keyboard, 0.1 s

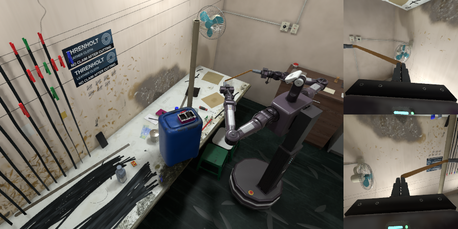R 774 1116 1762, -93 0 37, -37 0 -93, 2. L 472 1115 1563, 2 0 100, -100 0 2, 2. Base. Camera 1706, 1 69 72, 100 -1 0

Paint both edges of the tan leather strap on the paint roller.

R> x2 L> x2 B -16 23 0.0
